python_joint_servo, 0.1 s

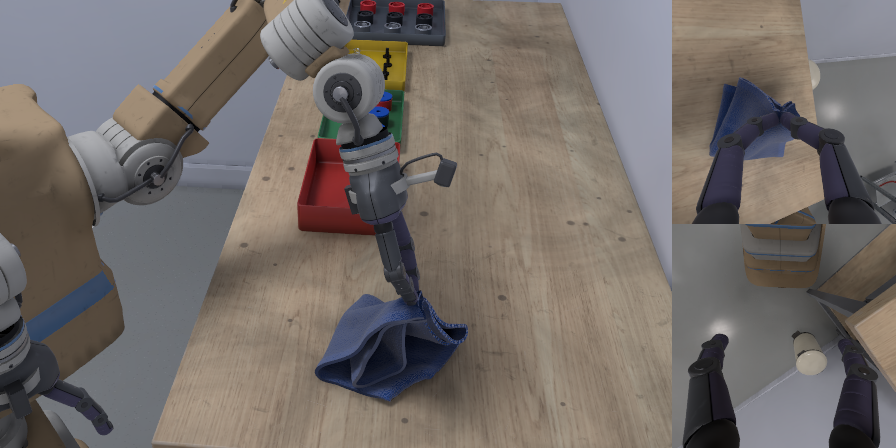R joints 128 -12 -87 90 -84 34 105, 283 22 968, 0 0 -100, 0 100 0, 126, tips 0 -74 146, 0 74 147. L joints 2 127 24 119 -66 23 -90, 390 427 1041, 45 1 -89, 58 -76 28, 0, tips 0 4 145, 0 -13 145. Torso joints 391. Camera 851 -51 1603, -63 51 -58, 63 78 0
right.servo_j([2.240, -0.217, -1.527, 1.572, -1.464, 0.594, 1.835])
right.gripper.move(0.126)
right.move_thumb(0.000, -0.074, 0.146)
right.move_index(0.000, 0.074, 0.147)
left.servo_j([0.032, 2.211, 0.426, 2.071, -1.160, 0.400, -1.563])
left.gripper.move(0.000)
left.move_thumb(0.000, 0.004, 0.145)
left.move_index(0.000, -0.013, 0.145)
torso.move(0.391)

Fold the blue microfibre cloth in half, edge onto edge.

left.servo_j([-0.059, 2.218, 0.437, 2.085, -1.090, 0.371, -1.602])
left.move_thumb(0.000, -0.024, 0.125)
left.move_index(0.000, 0.028, 0.117)
